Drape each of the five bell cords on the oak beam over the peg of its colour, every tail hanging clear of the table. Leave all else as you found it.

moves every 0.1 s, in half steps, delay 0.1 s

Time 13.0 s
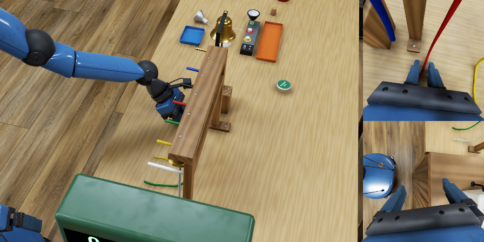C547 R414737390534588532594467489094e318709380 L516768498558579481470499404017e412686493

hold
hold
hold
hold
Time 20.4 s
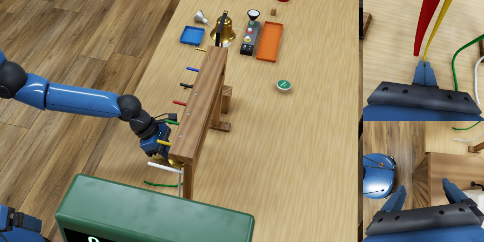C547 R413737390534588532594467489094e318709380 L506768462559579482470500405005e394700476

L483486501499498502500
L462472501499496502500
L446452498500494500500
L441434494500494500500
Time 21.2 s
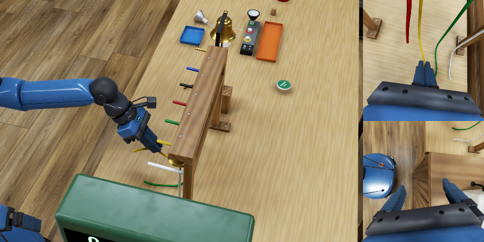C547 R413737390534588532594467489094e318709380 L491746457558580483472500404004e378706476

L491408460501508504500
L495406461499508502500
L506404466499508502500
L517404472501506502500
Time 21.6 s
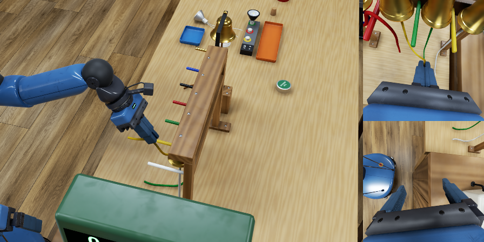C547 R413737390534588532594467489094e318709380 L489726449555581480467500406004e381705473

L528408477501504502500
L533416475501504502500
L526440456499506502500
L513468437499510502500
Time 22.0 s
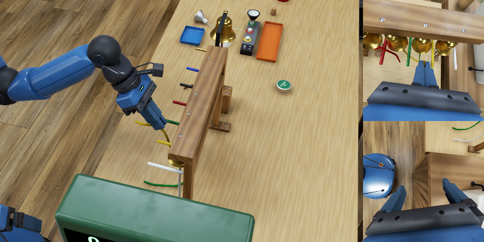C547 R414737390534588532594467489094e318709380 L495707443553582479463500407004e395699470

L494492431500514500500
L480510435501514498500
L480536456498510499500
L488558478
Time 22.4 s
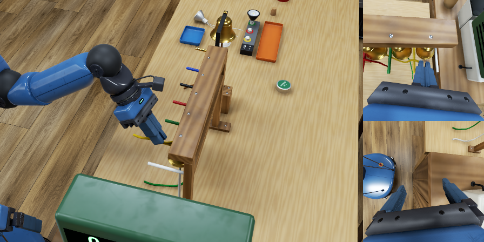C547 R413737390534588532594467489094e318709380 L493708428551582474454500411004e396697464

L499566491499502498500
L507562496497500495500
L512554495496500493500
L514542494498500493500
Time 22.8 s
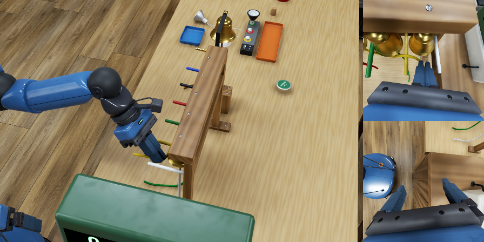C547 R414737390534588532594467489094e318709380 L495722426553580472454499411004e391700466

L509524497
hold
L500498500498500499500
hold
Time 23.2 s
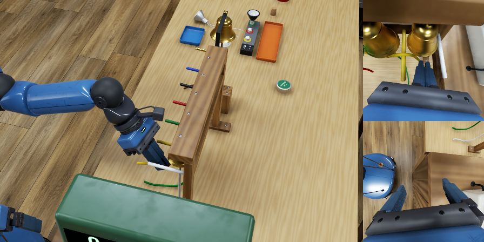C547 R413737390534588532594467489094e318709380 L496725425554579471454500411004e391700466

hold
L499500502500500500511
hold
hold
hold
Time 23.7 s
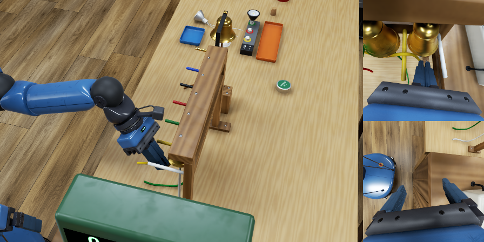C547 R413737390534588532594467489094e318709380 L496725426554579471454499411007e391700466

hold
hold
L496500501
L479502506
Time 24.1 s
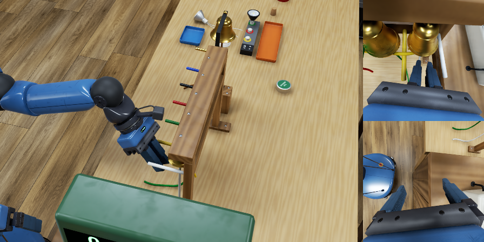C547 R413737390534588532594467489094e318709380 L496725426554579471454499411015e390701466

L459508512501500498521
L436520518
L426534521499500498500
L454560515
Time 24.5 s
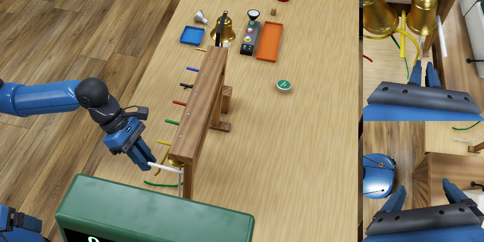C547 R413737390534588532594467489094e318709380 L483730429555578471454500411024e378706470

L490586505
L511598499502500501500
L516596496
L516578496501500502500
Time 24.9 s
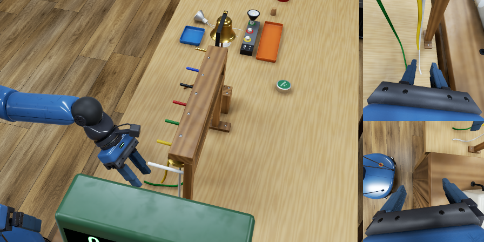C547 R413737390534588532594467489094e318709380 L483750429555578471454500411036e375707471

L509556499
L504528501
hold
hold
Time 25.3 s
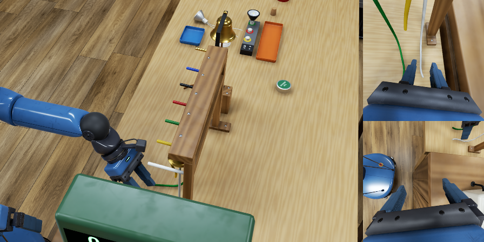C547 R413737390534588532594467489094e318709380 L485758429554579472454500411036e377706470

hold
hold
L512510495
L521518492
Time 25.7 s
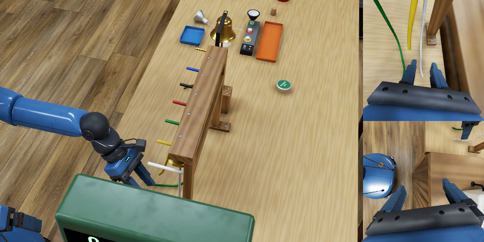C547 R413737390534588532594467489094e318709380 L486759429554579472454500411036e378706470

L530524490
L535528490
L532526491500498500500
L525520493
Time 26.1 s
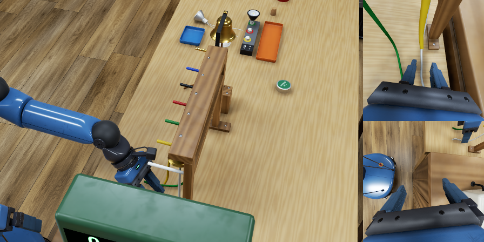C547 R413737390534588532594467489094e318709380 L492764427554579472454500411036e384704468

L514514494
L507510498500500500488
L502508499
L500506500
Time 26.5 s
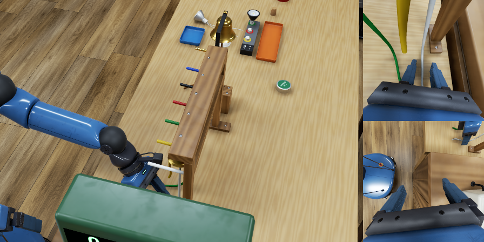C547 R413737390534588532594467489094e318709380 L495768426554579472454500411036e389701466

hold
hold
L500500500500500500476
hold
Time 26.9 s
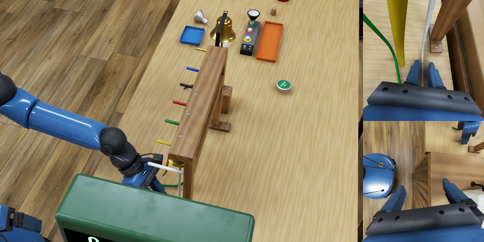C547 R413737390534588532594467489094e318709380 L495768426554579472454500411018e389701466

hold
hold
hold
hold
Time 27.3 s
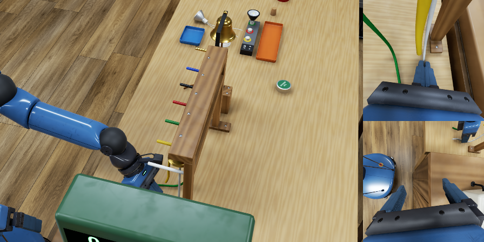C547 R413737390534588532594467489094e318709380 L495768426554579472454500411004e389701466

L484486505
L463470512
L449450516
L447430515
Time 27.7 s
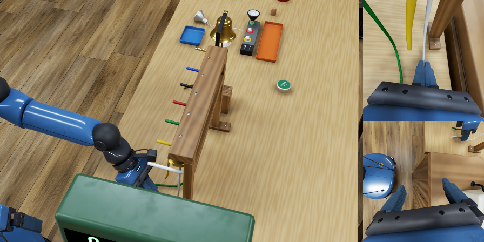C547 R414737390534588532594468489094e318709380 L490764428554579472454500411004e384704468

L464414510500502500500
L482406503
L496402501501500502500
L500400500503500505500
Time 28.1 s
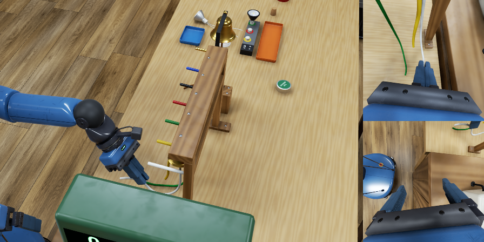C547 R413737390534588532594467489094e318709380 L482744430554579472454500411004e375707471

L505398497
L510398495501500502500
L520400489501500502500
L527404485501502502500
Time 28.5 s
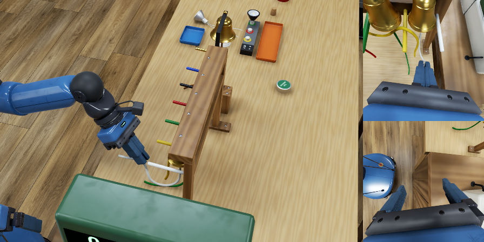C547 R413737390534588532594467489094e318709380 L485719429553581473454500411004e384703468

L531414474501504502500
L529430461501504502500
L515458444499508502500
L498486432500512500500
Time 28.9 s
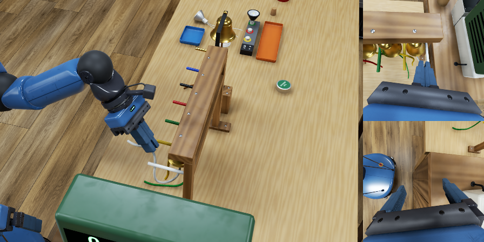C547 R414737390534588532594467489094e318709380 L491704420550582471450500413004e397697461

L484508430501514498500
L479522439498512499500
L482544463498508499500
L491560483
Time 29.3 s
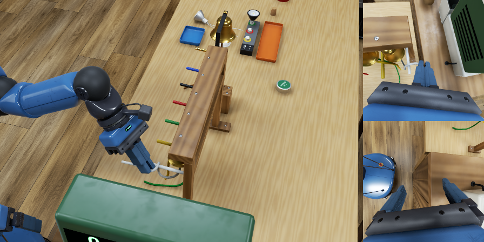C547 R413737390534588532594467489094e318709380 L487710408548582467443500418004e394697458

L502564486499502498500
L509560484497502497500
L510552480495504494500
L510540480495504494500
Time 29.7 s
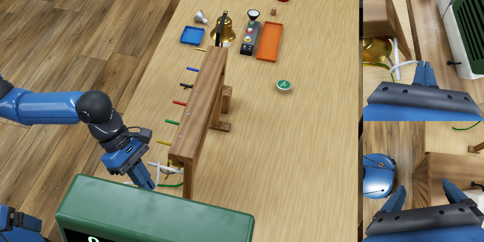C547 R413737390534588532594467489094e318709380 L488722405548580465442500419004e392699459

L506522487
L501504496499500498500
hold
hold
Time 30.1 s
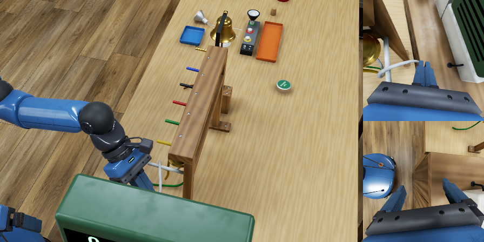C547 R413737390534588532594467489094e318709380 L489726402550578463441500419004e391699459

hold
L500500500
hold
hold
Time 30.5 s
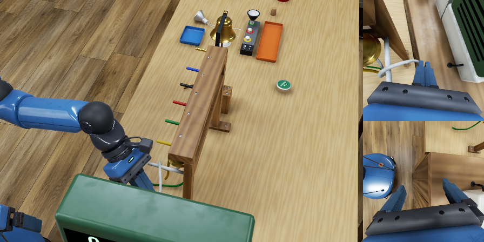C547 R413737390534588532594467489094e318709380 L489726402550578463441500419004e391699459

L500498500500500500511
hold
hold
hold
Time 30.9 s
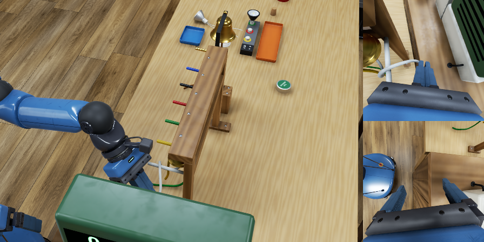C547 R413737390534588532594467489094e318709380 L489726402550578463441500419004e391699459

hold
hold
L498500501
L481504507
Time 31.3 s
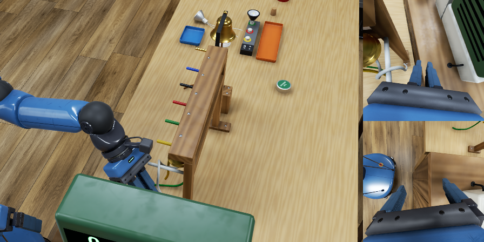C547 R413737390534588532594467489094e318709380 L489726402550578463441500419015e391699459

L463506512
L441512522500502500500
L429520533498502499521
L454534549498496499500
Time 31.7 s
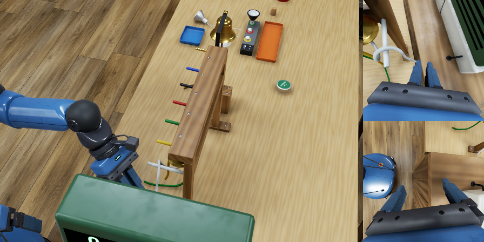C547 R414737390534588532594467489094e318709380 L478729407550578463440500420015e380705464

L491548564500490500500
L518556572502486501500
L532558575502484501500
L534556573500484500500
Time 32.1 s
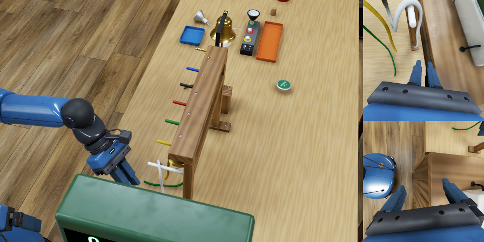C547 R413737390534588532594467489094e318709380 L479741422553578468448500414015e374707470

L532556573500484500500
L530554572501482502500
L529552570501484502500
L526544558500486500500
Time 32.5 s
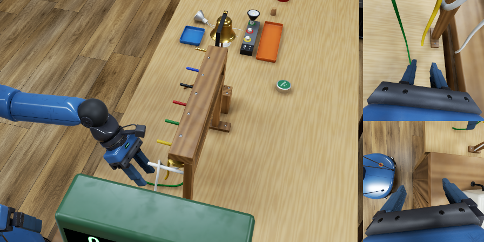C547 R413737390534588532594467489094e318709380 L486753438556579475459500409036e376707472

L520534544501490498500
L511518524502494499500
L503504509
hold
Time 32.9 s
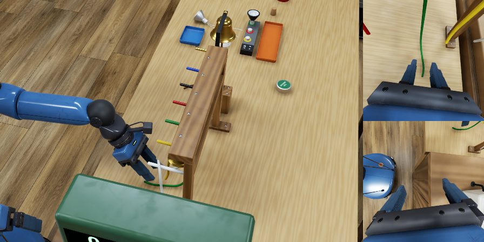C547 R414737390534588532594467489094e318709380 L489758445557579478464500407036e377707473

hold
hold
hold
L509510497
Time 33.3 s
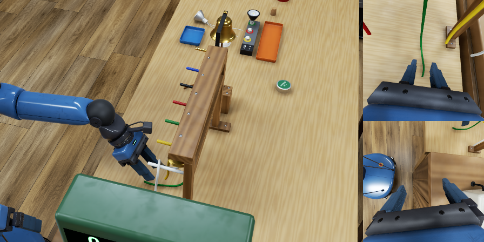C547 R413737390534588532594467489094e318709380 L489758445557579478464501407036e377707473

L521520492
L531524489
L535526488498500499500
L530526490
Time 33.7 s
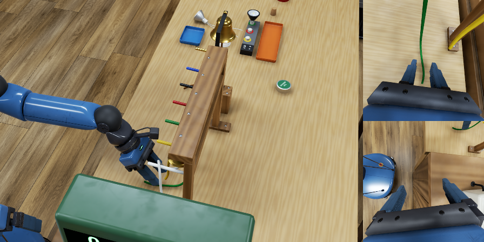C547 R413737390534588532594467489094e318709380 L494762443557579478464500407036e382705472

L523522492
L514516496
L509510499500500500488
L502508499
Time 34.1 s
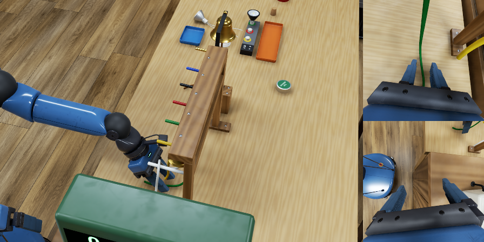C547 R413737390534588532594467489094e318709380 L499767441557579478464500407036e389702470

L500504500
L500502500
hold
hold
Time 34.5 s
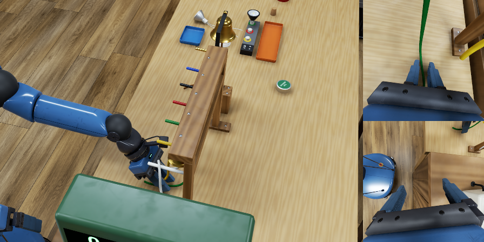C547 R413737390534588532594467489094e318709380 L499768441557579478464500407024e390702470

L500500500500500500476
hold
hold
hold
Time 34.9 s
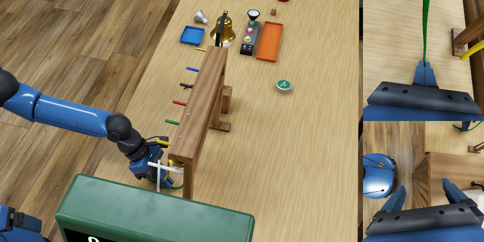C547 R413737390534588532594467489094e318709380 L499768441557579478464500407004e390701470

hold
hold
L481486507
L462468514
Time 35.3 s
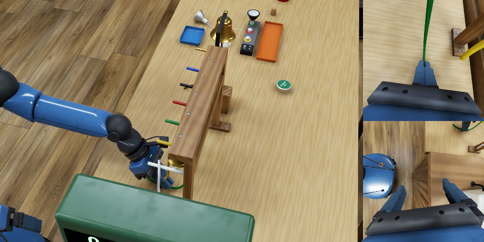C547 R414737390534588532594467489094e318709380 L498767442557579478464500407004e388702471

L450444518
L450424520
L466408517501500502500
L486398510
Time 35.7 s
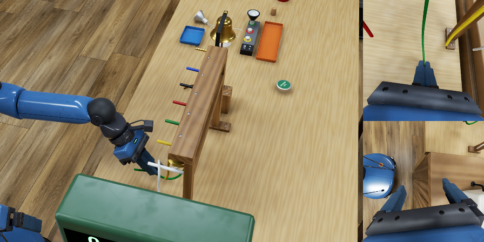C547 R413737390534588532594467489094e318709380 L488751446557579478464500407004e376707474

L500396506501500502500
L505396506501498504500
L511396504501498504500
L518396501
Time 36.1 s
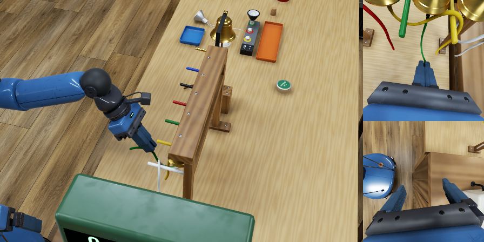C547 R414737390534588532594467489094e318709380 L488728447555581479465500406004e381705473

L526396497501500502500
L537402497501498502500
L545422510501496502500
L549446530501492502500
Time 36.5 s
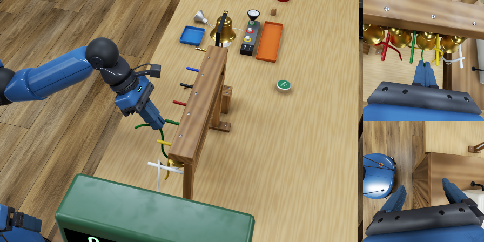C547 R413737390534588532594467489094e318709380 L496708448554582481467500406004e395699471

L542472553500490500500
L530498566500488500500
L517526555500490500500
L505550537501492498500
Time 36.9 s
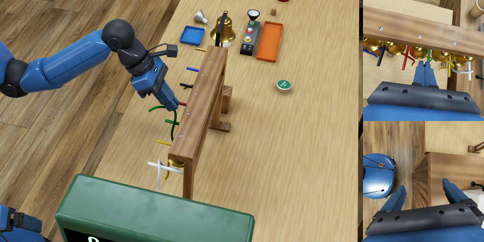C547 R414737390534588532594467489094e318709380 L503707460555582485474500403004e400696474

L500566519499496496500
L503566505499498491500
L510564501498500487500
L515562500495500482500
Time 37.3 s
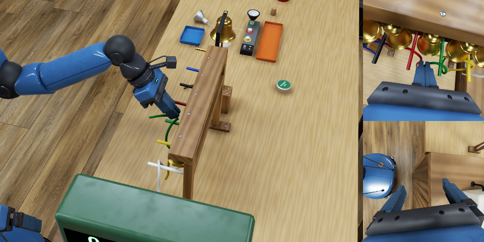C547 R413737390534588532594467489094e318709380 L504722462560579485476500403004e393700476

L514554502495500482500
L511544504496500484500
L508526502497500491500
L502508501499500496500
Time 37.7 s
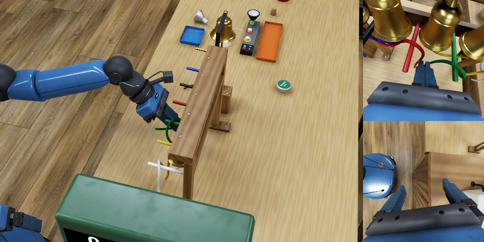C547 R413737390534588532594467489094e318709380 L507731463568571483476500403004e388703477

hold
hold
hold
hold
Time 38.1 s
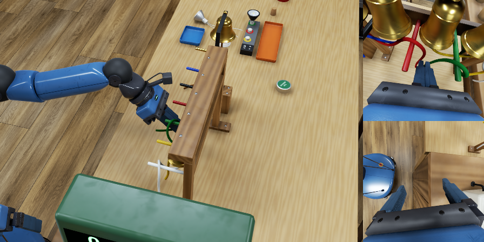C547 R413737390534588532594467489094e318709380 L507731463569571483476500403004e388703477

hold
L500500500500500500511
hold
hold
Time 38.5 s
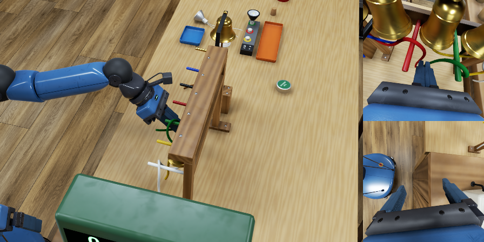C547 R413737390534588532594467489094e318709380 L507731463569571483476500403004e388703477

hold
L498500501
L484500504499500502500
L465498510500498506500
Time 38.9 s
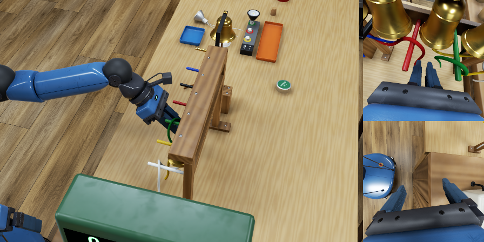C547 R413737390534588532594467489094e318709380 L507731463569571483476500403015e388703477

L445496517501498509500
L428492522503498511540
L428472522503498511540
L435448520501500509540
